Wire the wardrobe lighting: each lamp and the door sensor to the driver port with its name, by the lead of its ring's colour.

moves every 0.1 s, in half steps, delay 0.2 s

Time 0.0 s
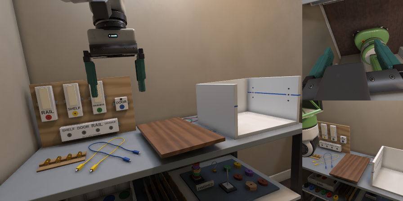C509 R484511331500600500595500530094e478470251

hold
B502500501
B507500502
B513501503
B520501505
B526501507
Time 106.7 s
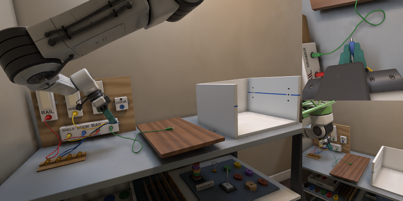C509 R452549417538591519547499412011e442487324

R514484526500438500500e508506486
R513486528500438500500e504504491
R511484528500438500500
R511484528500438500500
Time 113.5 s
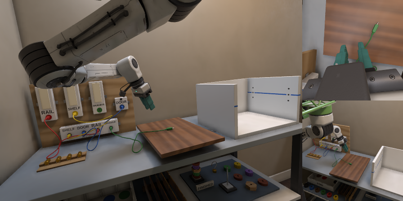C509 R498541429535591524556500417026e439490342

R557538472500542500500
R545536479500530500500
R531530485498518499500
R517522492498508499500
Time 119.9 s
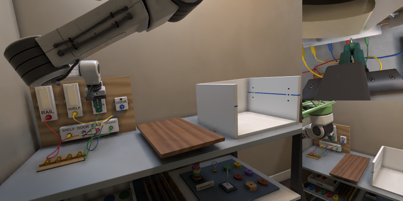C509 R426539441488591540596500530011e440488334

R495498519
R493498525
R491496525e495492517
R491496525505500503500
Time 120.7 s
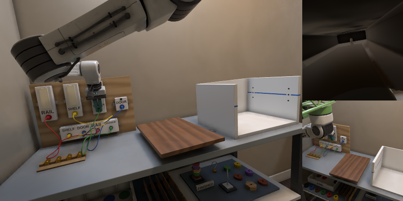C509 R425539444489592537595500530011e438486340

hold
R499496502
hold
hold
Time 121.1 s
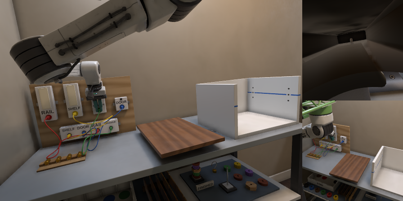C509 R425539444488591539595500530011e438487339

R502498501
R502498499
hold
hold
hold
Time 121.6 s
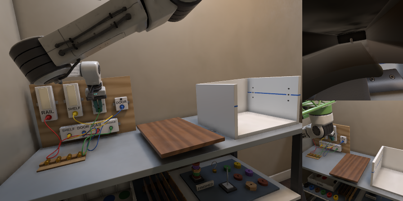C509 R425540444487591540595500530011e439487338

hold
R501498498
R500498500500500500515
hold
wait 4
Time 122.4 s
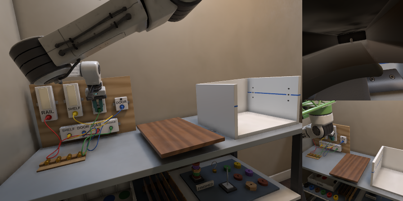C509 R425539444487591540595500530022e439487338

hold
R503494497
R504488493
R504476486
R505466481500500500529
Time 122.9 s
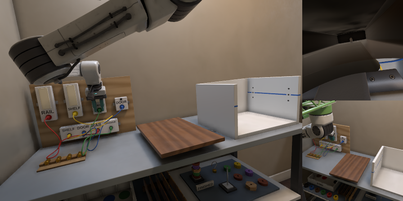C509 R425538443487591540595501530026e439487337

R511460468
R516462455
R518462439e508486440
R523464428e512484431
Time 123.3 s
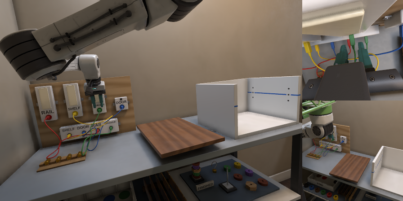C509 R427532438487591540595501530026e438485333

R524466426e515482427
R522470433
R515478450
R511486468
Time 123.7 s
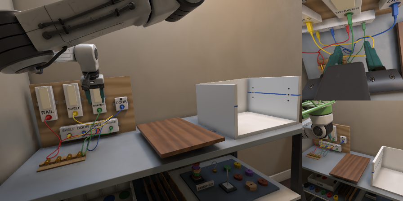C509 R432524422487591540595501530055e442481316

R506494485
hold
hold
R500500500
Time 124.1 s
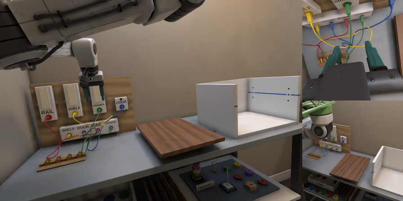C509 R433522418487591540595501530055e443480312

hold
hold
hold
hold
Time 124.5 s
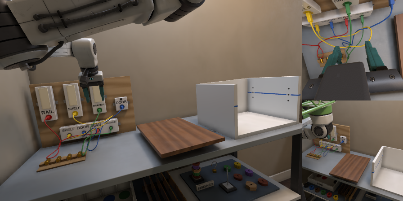C509 R433522418487591540595501530055e443480312

hold
hold
hold
hold
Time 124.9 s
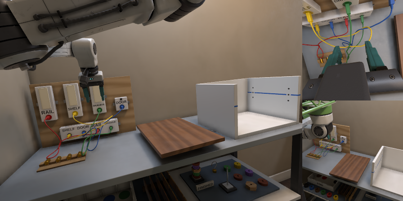C509 R433522418487591540595501530055e443480312

done
